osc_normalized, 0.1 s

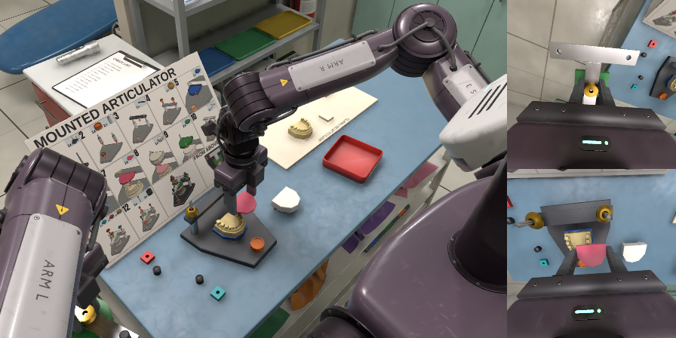R 484 13 96, 0 0 -100, 26 -97 0, 55. L 378 372 194, 0 0 -100, 44 -90 0, 26. Base. Camera 6 354 791, 55 -43 -72, -60 -80 1

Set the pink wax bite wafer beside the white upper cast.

[-0.011, -0.128, -0.015, 0.000, 0.000, 0.000, 0.19, 0.000, -0.002, 0.001, 0.000, 0.000, 0.000, 1.00, 0.000, 0.000, 0.000]
